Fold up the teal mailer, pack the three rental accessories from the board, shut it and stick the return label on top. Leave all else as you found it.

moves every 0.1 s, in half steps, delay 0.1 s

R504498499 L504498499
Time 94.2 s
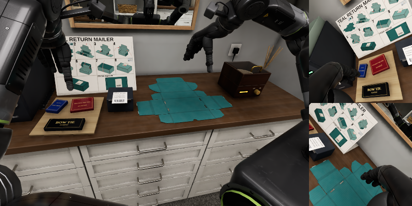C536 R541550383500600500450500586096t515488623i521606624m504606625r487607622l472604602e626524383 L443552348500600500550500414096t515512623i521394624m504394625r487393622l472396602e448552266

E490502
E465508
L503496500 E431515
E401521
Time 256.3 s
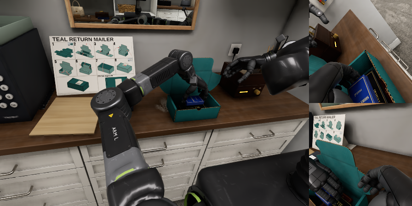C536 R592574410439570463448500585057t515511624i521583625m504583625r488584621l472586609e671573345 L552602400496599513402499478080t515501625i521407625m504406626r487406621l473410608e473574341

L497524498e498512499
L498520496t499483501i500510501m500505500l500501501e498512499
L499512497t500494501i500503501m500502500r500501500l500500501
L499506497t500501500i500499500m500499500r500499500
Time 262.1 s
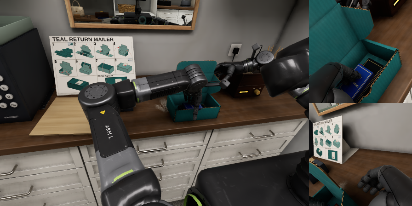C536 R577584422431558457447500585057t513511624i521583625m504583625r488584621l472586609e658580356 L551606388512599494477497403096t515509624i521399626m504398624r487397622l472398604e466567337

R461490487495504509500t503517498i500492499m500496499r499494500l500495500e500498500
R473494491498506503500t503526496i500487499m500493499l500497500
R481496494499506502500t503518497i500491499m500494499r500495500l500496500
R485498494500508500500t502504500i500498500m500498500 Lm500496501
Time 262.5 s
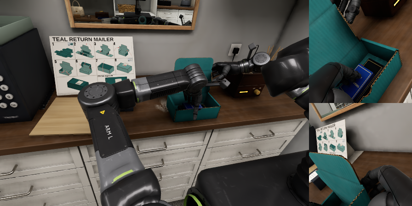C536 R570582419427553457450500586029t514530622i521573625m504576624r487577621l472579609e658580356 L551606388512599494477497403096t515509624i521399626m504398626r487397622l472398604e466567337

R485496494500508500500t501502500i500494499m500495500r500494500l500494500
R484496496500510500500t501502500m500495500r500493500l500493500 Lm500496501
R483498497500512500500t501504500i500495500m500495500
R483498497500514500500t502507499i500497500m500496500r500496500l500496500
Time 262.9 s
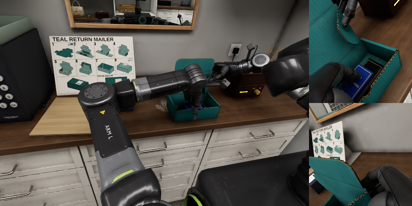C536 R568582419424553461455500589025t514530622i520569624m504572624r487571621l472572609e659580355 L551606388512599494477497403096t515509624i521399626m504398626r487397622l472398604e466567337

R484500500501516498500t502508499i500496500m500496500r500497500l500497500
R485500503501518498500t502508498i500494499m500496499r500496500l500496500 Lm500496500
R486498504500520500500t501508498i500493499m500496499r500496500
R488498505500522500500t501508498i500494499m500496500l500497500 Lm499496500
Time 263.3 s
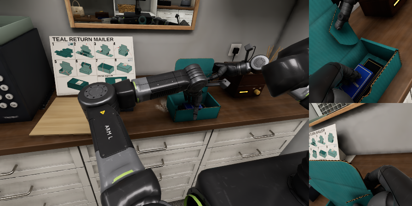C536 R565582419421553470465500594013t515537621i520564624m504567624r488566621l472568609e661579354 L551606388512599494477497403096t515509624i521399626m504397625r487397622l472398604e466567337

R491498504500518500500t501507498i500495499m500496500r500498500l501497500
R496498500t501508498i500495499m500496500r500497500l501497500 Lm499496501
R497498498500504500500t501508497i500494498m500496499r500497500l500497500
R497498498t502509497i500492498m500497499r500497500
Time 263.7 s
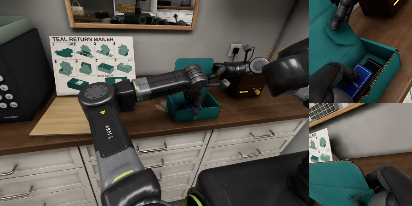C536 R564582420418553478474500597005t514542621i520562624m504562624r488563621l473564609e663578353 L551606388512599494477497403096t515509624i521399626m504397625r487397622l472398604e466567337

Rt502511496i500490497m500496499r500498500l500498500
Rt502512496r500498500l500498500
R499500497500496500500t502513495i500490497m500496499 Lm500496502
R503500495500490500500t502515494i500489497m500495499r500497499l500498500
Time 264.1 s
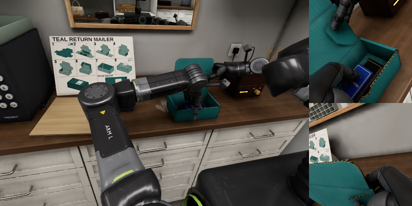C536 R564582420418553479475500597004t514542621i521561624m504561624r487561622l472562609e663577352 L551606388512599494477497403096t515509624i521399626m504397625r487397622l472398604e466567337

R507500495500484500500t502511496i500491498
R511500497500482500500t501504499i500495499m500498499
R513500498500482500500t500502499i500498499m500499499r500499500
R517498498500484500500t500501500i500500499m500501500r500501500l500501500
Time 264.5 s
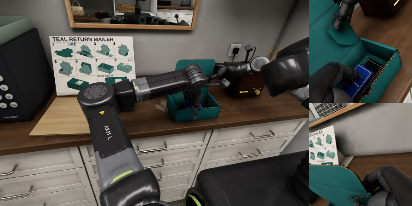C536 R565582419420553470465500594005t515540622i521560625m504561624r487560621l472560609e662579353 L551606388513599494477497403096t515509624i521399626m505397626r487397622l472398604e466567337

R521498500500484500500t499502499
R522500501500486500500t499500499i500501500m500501500r500502500l500502500
R520500505501486498500i500499500r500501500 Lm499498501
R520500505501486498500i499499499m500500499r500501500l500502500
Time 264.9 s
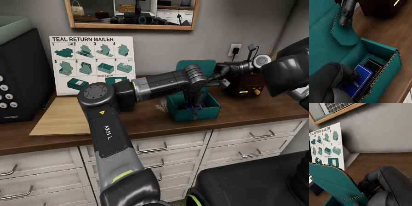C536 R569582418424553463456500590010t514539622i522564625m504563625r487562622l472562609e661581354 L551606388512599494477497403096t515509624i521399626m504396626r487397622l472398604e466567337

R521498507500488500500t500496500i499503500m500504500r500505500l500506500
R526500508500490500500t501484501i499511500m500510500r500509500l501511500
R537496507500492500500t501487501i500507500m500507500r500507500l500508500e503494499
R551492504t501486501i500509500m500508500r500509500l500510500e514490492
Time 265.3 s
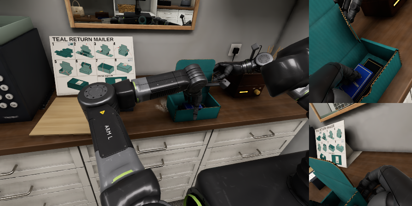C536 R574582419427553457449500586027t514529623i521571625m504570625r487569622l473570609e659581355 L551606388512599494477497403096t515509624i521399626m504396626r487397622l472398604e466567337

R554490482t500487501i500510500m500510500r500511500l500512500 L498498496m499498500
R541494448500498500500t500489501r500511500 L498456496m499499500
R528498419i500504501l500506500 L485422487e498454492
R523496407t500497500 L464402470m500501500
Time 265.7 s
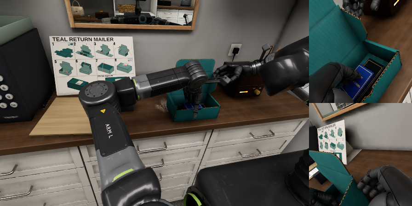C536 R583581414428553456447500585052t515514624i521582625m504581625r487581622l472583609e665581351 L551601388512599491477494403096t515509624i521399626m503395626r487397622l472398604e466566337

R520496403i500499500 L440414452m501502500
R519496405 L426430444
R510500414501498494500t500497501i500502500m500503501r500502500l500502500 L418442449498498495500t500499501i500500499m501499500r501502500l500501500
R497506425505498487500t500497500 L417448464498498487500t500493502i500501500m500501500l500501501
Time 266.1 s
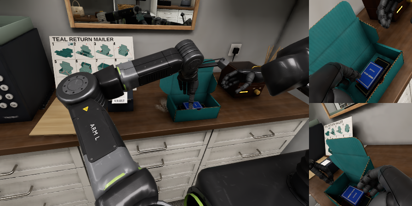C536 R588581396428553456447499585054t515513624i521581625m504581625r487582622l472584610e677580338 L540586380512599491477494403096t515509624i521399626m504397626r487397622l472398604e458557331

R481510441512496479500t500495500i500505500m500505500r500505500l500505500 L424454489498496478500t500497501i500499500m500502500l500498499
R468512459514496476500m500503500 L436464516496496470500t500497500i500499499m500504500r500504500l500501501
R463514472516496472500t500495500i500505500m500504500r500505500l501502500 L446472534496494463500t500499499i500504499m500509500r500505500l500505503e462530469
R459516479516496472500m500503500l501502499e482484527 L453476542497494461500i500505499m500504500r500505500l500508504
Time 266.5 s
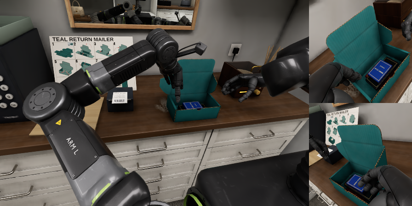C536 R584584386437566459446501584064t515508624i521586625m504586625r487587622l472589609e681578332 L527577379528595490479496402088t515504625i521403627m504399626r488401622l472399604e446560322

R458514481516494472500t501496500i500504500m500504500r500504500l500504499 L455478543497494461500t500494500i500505499m500507500r500505500l501509504
R459512479516494472500t501496500i500503500m500504500r500503500 L455478543497494461500t500496500i500500499r500505500l501503501
R458512481516496472500t500495500i500504500m500505500r500504500l499506498 L455480543497494461500t500491500i500503500m500510500r500505500l500504502
R458512485518496473500t500496500i500504500r500504500l500505498 L454480545497494461500t500497500m500505500r500505500l500505501
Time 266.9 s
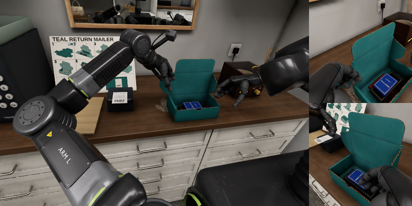C536 R577587382452581465443503582073t515503624i521591626m504591625r487592622l473591608e677575338 L519573388552585489482498402077t515499625i521408626m504408626r488407622l473408608e441567318

R458512490518496473500t500496500i500504500m500504500r500504500l500505498 L457482556499494465500t500497500i500508500m500505500r500505500l500505501
R457512494518496473500t500496500i500504500m500504500r500504500l500504498 L461486577500494472500t500496500i500503500m500505500r500505500
R456510500516496472500t500495500i500505500m500505500r500505500l500504498 L471492596499496481500t500496500i500503500r500505500
R457510508516496472500t500496500l500504498 L479498605i500503500l500501500e559490559
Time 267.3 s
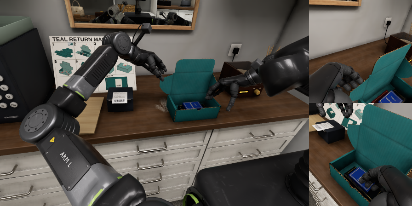C536 R569590381469591473442504581084t515497624i521597626m504596626r487597622l473596606e669573347 L511569401570571490485500401064t515494625i521414626m504415626r488414622l473414609e441573319

R456514512516496472500t500496500i500504500m500504500r501504500l499505498 L486510605t500497500
R455518514518496473500t500497500i500503500m500504500r501504500l499505498 L492528595t500496500i500501500m500502500
R460534518516496477500t500497500i500503500 L503554568t500487499i500504499m500504499
R468552528512498484500l500502499 L513582535t500499500i500500499m500500499
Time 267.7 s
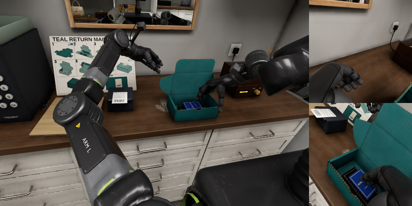C536 R561594385487598483440506580095t515492624i521602625m504602626r488602622l472601604e658569356 L509573421571569489485500401057t515489625i521416626m504418626r488416622l473415609e454571330

R480554528e475516516 L515580511m500498500
R491532516502500497500e490506506 L510548499i500498500
R498508503e497498501
hold
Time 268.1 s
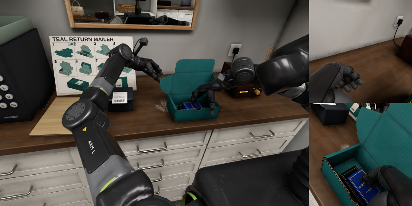C536 R558603390493599486441507580096t515491624i521602626m504602626r488603622l472602603e652570360 L511585424571569490485500401057t515489625i521417625m504417625r488416622l473415609e457578332

hold
hold
hold
L503498499
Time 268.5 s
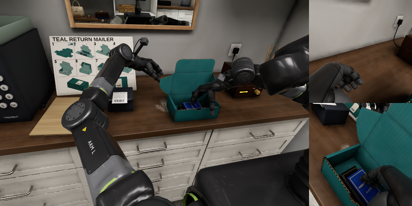C536 R558603389493599486440507580096t515491624i521602626m504602626r488603622l472602603e652570360 L511585424571570490486500401058t515489625i521416625m504417625r488416622l473415609e456578332

R500498500
hold
hold
hold
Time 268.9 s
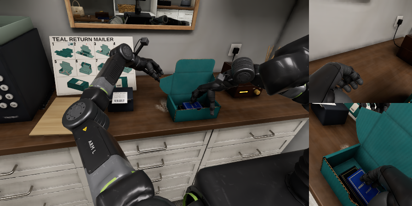C536 R558603390493599486440507580096t515491624i521602626m504602626r488603622l472602603e652570360 L511585424571570490485500401058t515489625i521416625m504417625r488416622l473415609e457578332

R499508497 L500498496
R500520496 L499498493
R500528496 L499500493
R500528496 L501498489
R500522496m500501500 L505498475499500497500
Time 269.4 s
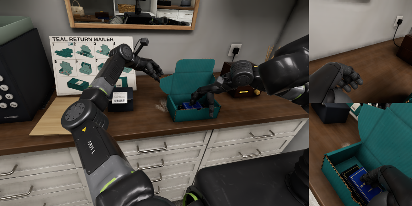C536 R558605390493599487440506580096t515491624i521601626m504602625r488603622l472602603e652572360 L511585423571570490485500401058t515489625i521416625m504417625r488416622l473415609e456578332

L507500460498500495500
L511504453498500492500
Rm499501502 L516504452499500490500e463520468
L526498457498500487500t500502500e473516475
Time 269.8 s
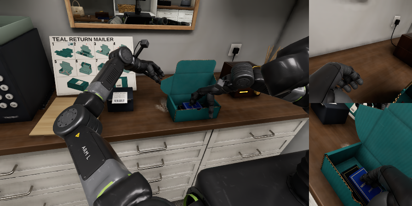C536 R558606390491599489440504580096t515491624i521601626m504602624r488603622l472602603e653572359 L513585417573568490486500401056t515488625i521416625m504417625r488416622l473415609e451581328

Rm499502502 L537492468497502485500t500504500e486514485
Rm500503502 L545486482496502482500t501505500
L548484493497500480500t502500500i500503500m500503500r500503500l500502500
Rm500503502 L546486501498498483500t502496500m500501500l500503500
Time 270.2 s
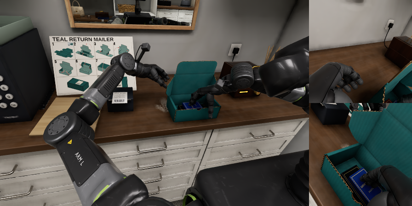C536 R557606390491599490440503580096t515491624i521601626m504602624r488603622l472602603e653573359 L519585411579560488485500401057t513488624i521416625m504417625r488416622l473415609e448584325

R502518497m500504502 L542490503500498488500t503487499i500506500m500503499r500506500l500505500
L532492504498496495500t503478497i500510500m500505499l500505500
L524494502499494497500t503477496i500511499m500507499r500505500l500504500
L518496501500492500500t503476494i500513498m500509499r500505500l500505500
